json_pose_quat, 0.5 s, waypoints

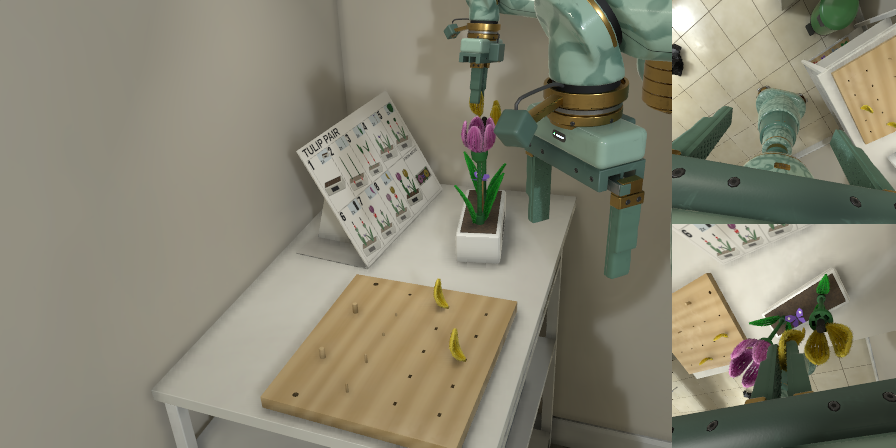R 112 -715 330, 19 14 -97, -79 -56 -24, 8. L 445 64 471, 0 0 -100, 0 -100 0, 110. Base. Camera 826 552 817, -25 -85 -47, -94 33 -10
{"right": {"position": [0.112, -0.715, 0.330], "rotation": [0.107, -0.883, 0.455, -0.053], "gripper": 0.008}, "left": {"position": [0.445, 0.064, 0.471], "rotation": [0.000, 1.000, 0.001, 0.000], "gripper": 0.110}, "base": [0.000, 0.000, 0.000]}

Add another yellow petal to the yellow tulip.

{"right": {"position": [0.107, -0.716, 0.315], "rotation": [0.106, -0.884, 0.453, -0.051], "gripper": 0.005}, "left": {"position": [0.446, 0.064, 0.471]}}
